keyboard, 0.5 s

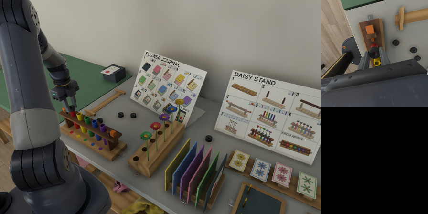R -428 578 782, 0 100 0, 46 0 89, 30. Base. Camera 727, -1 60 80, 100 2 0

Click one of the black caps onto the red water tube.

> f7 x10
